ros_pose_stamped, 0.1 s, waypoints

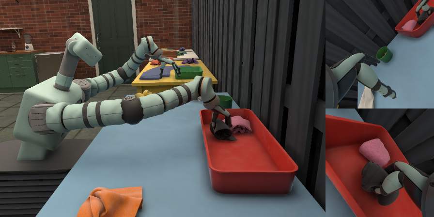R 797 -146 32, -11 -1 -99, 99 7 -11, 19, tips 12 23 105, 17 54 105, 3 54 105. L 635 261 192, 9 -1 -100, -98 17 -9, 81, tips 13 10 103, 18 -88 105, 3 -88 105. Base. Camera 526 -1113 425, 4 96 -29, 100 -6 -4
right_pose: {position: {x: 0.7973, y: -0.1461, z: 0.0324}, orientation: {x: -0.682, y: -0.729, z: 0.041, w: 0.037}}
right_gripper: {position: 0.0187}
right_thumb: {thumb_x: 0.0122, thumb_y: 0.0225, thumb_z: 0.1051}
right_index: {index_x: 0.0173, index_y: 0.0536, index_z: 0.1054}
right_middle: {middle_x: 0.0034, middle_y: 0.0540, middle_z: 0.1052}
left_pose: {position: {x: 0.6352, y: 0.2607, z: 0.1924}, orientation: {x: -0.643, y: 0.765, z: -0.034, w: 0.029}}
left_gripper: {position: 0.0806}
left_thumb: {thumb_x: 0.0131, thumb_y: 0.0096, thumb_z: 0.1032}
left_index: {index_x: 0.0179, index_y: -0.0880, index_z: 0.1046}
left_middle: {middle_x: 0.0034, middle_y: -0.0884, middle_z: 0.1053}
base: {forward: 0.0000, left: 0.0000, turn_left: 0.000}

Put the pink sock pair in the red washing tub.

right_pose: {position: {x: 0.7973, y: -0.1455, z: 0.0324}, orientation: {x: -0.682, y: -0.730, z: 0.039, w: 0.032}}
right_gripper: {position: 0.0393}
right_thumb: {thumb_x: 0.0122, thumb_y: 0.0095, thumb_z: 0.1051}
right_index: {index_x: 0.0183, index_y: 0.0686, index_z: 0.1064}
right_middle: {middle_x: 0.0034, middle_y: 0.0690, middle_z: 0.1062}
left_pose: {position: {x: 0.6354, y: 0.2606, z: 0.1923}, orientation: {x: -0.643, y: 0.765, z: -0.034, w: 0.029}}
left_thumb: {thumb_x: 0.0132, thumb_y: 0.0097, thumb_z: 0.1032}
left_index: {index_x: 0.0179, index_y: -0.0883, index_z: 0.1046}
left_middle: {middle_x: 0.0035, middle_y: -0.0887, middle_z: 0.1052}
base: {forward: 0.0000, left: 0.0005, turn_left: 0.000}
